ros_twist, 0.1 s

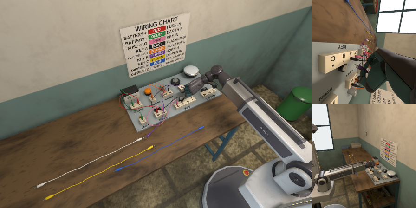R 699 211 104, 62 42 -66, -57 82 -1, 0, tips 19 37 105, 19 56 103, 7 33 70, -8 29 64, -17 31 57. Base. Camera 90 646 841, 61 -23 -76, -38 -92 -3

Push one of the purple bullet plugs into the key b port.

twist: {linear: {x: -0.001, y: -0.001, z: -0.080}, angular: {x: 0.00, y: 0.00, z: 0.00}}
gripper: {position: 0.000}
thumb: {thumb_x: -0.016, thumb_y: -0.003, thumb_z: 0.003}
index: {index_x: 0.000, index_y: 0.000, index_z: 0.000}
middle: {middle_x: 0.000, middle_y: 0.000, middle_z: 0.000}
ring: {ring_x: 0.000, ring_y: 0.000, ring_z: 0.000}
little: {little_x: 0.000, little_y: 0.000, little_z: 0.000}
cmd_vel: {linear: {x: 0.000, y: 0.000}, angular: {z: 0.00}}
